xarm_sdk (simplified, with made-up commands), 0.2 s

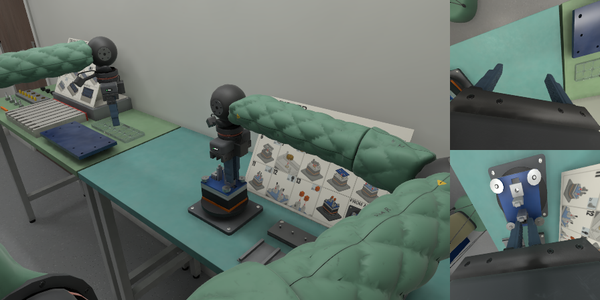R 727 6 981, 0 0 -100, 97 -23 0, 12. L 785 459 1064, 0 0 -100, 71 71 0, 88. Camera 6 -388 1487, 77 44 -46, 47 -88 -5
right.set_servo_cartesian([727.4, 5.9, 980.6, 179.8, 0.2, 76.8])
right.set_gripper_position(93)
left.set_servo_cartesian([784.6, 459.3, 1063.7, -179.9, 0.1, 135.1])
left.set_gripper_position(681)

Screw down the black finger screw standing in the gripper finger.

right.set_servo_cartesian([729.6, 5.5, 981.0, 180.1, 0.2, 100.7])
left.set_servo_cartesian([784.5, 459.4, 1063.7, -179.9, 0.1, 135.1])
